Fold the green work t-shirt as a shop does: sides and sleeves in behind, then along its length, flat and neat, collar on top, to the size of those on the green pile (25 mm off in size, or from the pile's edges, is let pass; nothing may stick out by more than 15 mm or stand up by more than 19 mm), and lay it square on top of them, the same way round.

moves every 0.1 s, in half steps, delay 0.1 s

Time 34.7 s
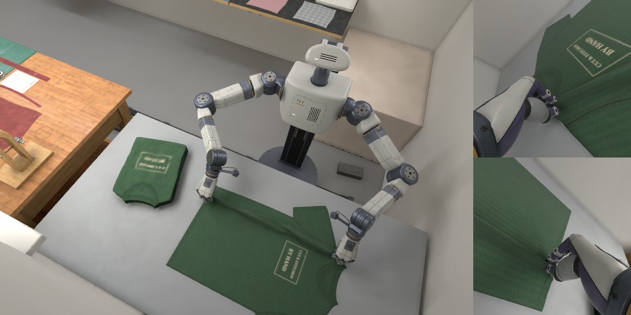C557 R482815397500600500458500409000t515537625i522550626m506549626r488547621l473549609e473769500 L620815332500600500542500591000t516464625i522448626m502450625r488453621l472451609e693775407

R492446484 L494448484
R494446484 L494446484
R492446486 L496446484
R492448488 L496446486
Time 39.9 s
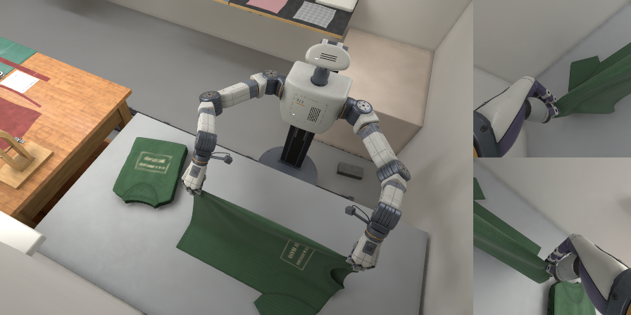C557 R473765381499600497458497410000t515537625i522550626m506549626r488547621l473549609e481747482 L613765315499600498543502590000t516464625i522448626m502450625r488453621l472451609e670753396

R507532518498500502500 L508532516498500500500e536518509
R509530520496500502500 L511530522496500502500e540520509
R513530528 L513526528e542526513
R515526532496500500500 L515526532496500502500e544526515
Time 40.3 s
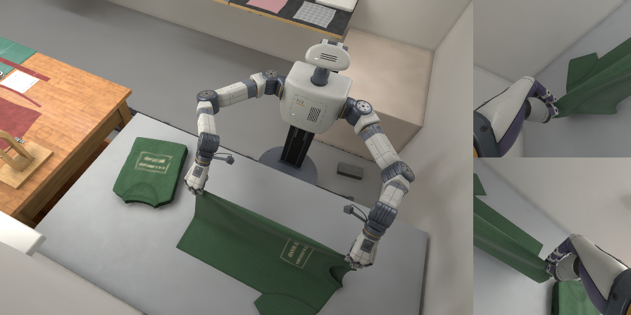C557 R475772385498600495457495410000t515537625i522550626m506549626r488547621l473549609e477751487 L615772319498600496543505590000t516464625i522448626m502450625r488453621l472452609e678758398

R515526534496498502500 L515526534e544522517
R515526534 L517528534498500502500e547520519
R515528536498500502500 L517526534498500502500
R515528536496500500500 L517528536496500502500
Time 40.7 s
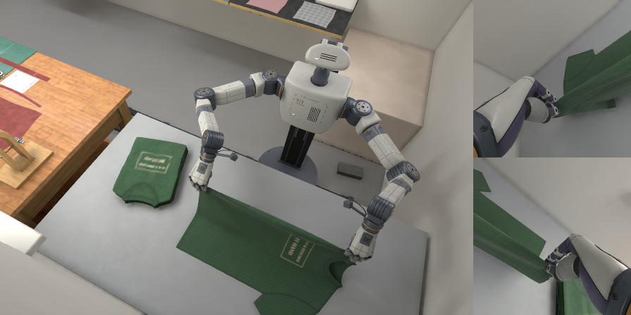C557 R478777391496600493458492410000t515537625i522550626m506550626r488547621l473549609e473755495 L618777326497600494543507590000t516464625i522448626m502450625r488453621l472452609e687762402

R517528538496500500500 L517528538496500502500
R517528538496500502500 L517528538496500502500
R517528538496500502500 L519528537
R517530538 L519530537498500502500
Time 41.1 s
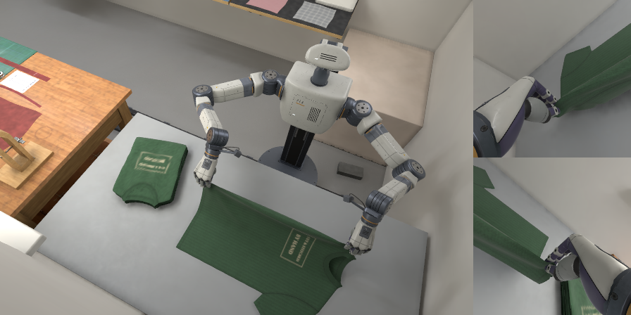C557 R482783399495599489458488410000t515537625i522550626m506550626r488547621l473549609e470759503 L622783334496599491543510590000t516463625i522448626m502450625r488453621l472452609e697766407

R515530538498500500500 L519530537496500502500
R517532540496500502500 L519530537496500502500
R517530540496500502500 L519530537496500502500
R517532540496500502500 L519530539496500502500
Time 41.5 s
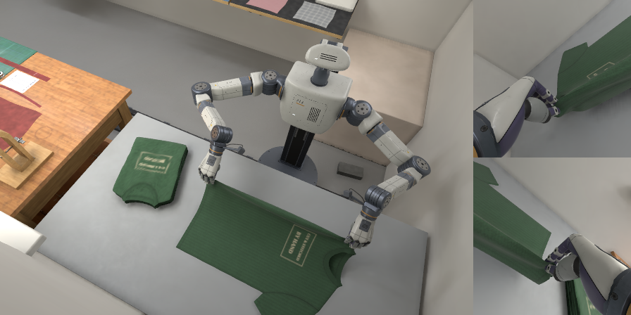C557 R486790407494599487458485410000t515537625i522550626m506550626r488547621l473549609e469762512 L625789341494599487542514590000t516463625i522448626m502450625r488453621l472452609e706767413

R517530538496500502500 L519530539
R519532539496500502500e495502538 L519530537498500502500
R517532540 L519532539496500502500
R517532540496498502500 L519532539496500502500
